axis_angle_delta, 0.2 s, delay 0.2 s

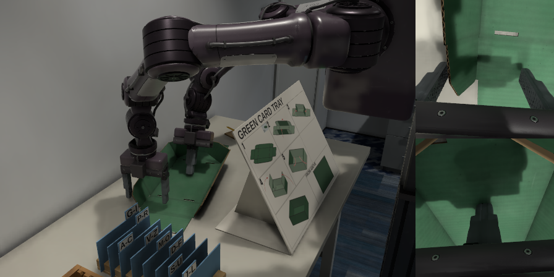R 499 41 18, -8 42 -90, -98 -19 0, 0. L 523 226 31, 0 0 -100, -98 -20 0, 90. Base. Camera -31 957 614, 41 -81 -42, -89 -45 -1

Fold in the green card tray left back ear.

right position: 0.0 0.0 -0.8; rotation: -0.95 -0.14 -0.27 0.4
left position: -5.1 -1.0 -0.6; rotation: -0.62 -0.78 0.07 0.3
base: 0.0 0.0 0.0
